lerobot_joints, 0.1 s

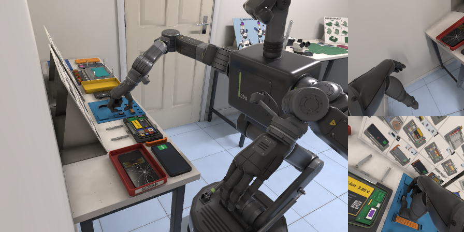R joints 122 75 -119 118 -121 58 -120, 503 -355 823, 0 0 -100, 99 -13 0, 13, tips 18 27 106, 17 67 107, 6 44 74, -10 40 66, -22 39 59. L joints 69 68 -32 127 68 -95 46, 453 301 939, 0 0 -100, -100 0 0, 96, tips 15 12 123, 21 -106 124, 4 -106 125, -13 -107 122, -28 -104 102. Torso joints 171. Base. Camera 815 553 1341, -47 -73 -49, -85 52 6
{"right_j1.pos": 121.9, "right_j2.pos": 75.4, "right_j3.pos": -118.9, "right_j4.pos": 117.7, "right_j5.pos": -121.1, "right_j6.pos": 58.3, "right_j7.pos": -119.7, "right_grip.pos": 14, "right_thumb_x.pos": 17.5, "right_thumb_y.pos": 27.2, "right_thumb_z.pos": 106.4, "right_index_x.pos": 17.3, "right_index_y.pos": 66.6, "right_index_z.pos": 107.4, "right_middle_x.pos": 6.2, "right_middle_y.pos": 43.6, "right_middle_z.pos": 73.9, "right_ring_x.pos": -9.6, "right_ring_y.pos": 40.2, "right_ring_z.pos": 66.1, "right_little_x.pos": -21.7, "right_little_y.pos": 39.0, "right_little_z.pos": 59.3, "left_j1.pos": 68.5, "left_j2.pos": 67.8, "left_j3.pos": -32.0, "left_j4.pos": 127.4, "left_j5.pos": 68.1, "left_j6.pos": -95.5, "left_j7.pos": 46.5, "left_grip.pos": 100, "left_thumb_x.pos": 15.0, "left_thumb_y.pos": 12.0, "left_thumb_z.pos": 123.1, "left_index_x.pos": 21.1, "left_index_y.pos": -105.7, "left_index_z.pos": 124.2, "left_middle_x.pos": 4.0, "left_middle_y.pos": -106.2, "left_middle_z.pos": 125.3, "left_ring_x.pos": -12.6, "left_ring_y.pos": -106.9, "left_ring_z.pos": 121.5, "left_little_x.pos": -28.2, "left_little_y.pos": -104.4, "left_little_z.pos": 102.2, "t1.pos": 171.3, "forward.pos": 0.0, "left.pos": 0.0, "turn_left.pos": 0.0}

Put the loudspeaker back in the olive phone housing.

{"right_j1.pos": 121.3, "right_j2.pos": 75.3, "right_j3.pos": -119.1, "right_j4.pos": 117.6, "right_j5.pos": -121.8, "right_j6.pos": 57.9, "right_j7.pos": -119.2, "right_grip.pos": 14, "right_thumb_x.pos": 16.9, "right_thumb_y.pos": 27.1, "right_thumb_z.pos": 105.8, "right_index_x.pos": 17.3, "right_index_y.pos": 66.7, "right_index_z.pos": 107.3, "right_middle_x.pos": 6.2, "right_middle_y.pos": 43.7, "right_middle_z.pos": 74.1, "right_ring_x.pos": -9.6, "right_ring_y.pos": 40.1, "right_ring_z.pos": 65.8, "right_little_x.pos": -21.4, "right_little_y.pos": 38.9, "right_little_z.pos": 59.1, "left_j1.pos": 68.5, "left_j2.pos": 67.8, "left_j3.pos": -32.0, "left_j4.pos": 127.4, "left_j5.pos": 68.1, "left_j6.pos": -95.5, "left_j7.pos": 46.5, "left_grip.pos": 100, "left_thumb_x.pos": 15.0, "left_thumb_y.pos": 12.0, "left_thumb_z.pos": 123.1, "left_index_x.pos": 21.1, "left_index_y.pos": -105.7, "left_index_z.pos": 124.2, "left_middle_x.pos": 4.0, "left_middle_y.pos": -106.2, "left_middle_z.pos": 125.3, "left_ring_x.pos": -12.6, "left_ring_y.pos": -106.9, "left_ring_z.pos": 121.5, "left_little_x.pos": -28.2, "left_little_y.pos": -104.4, "left_little_z.pos": 102.2, "t1.pos": 171.3, "forward.pos": 0.0, "left.pos": -0.1, "turn_left.pos": 0.0}
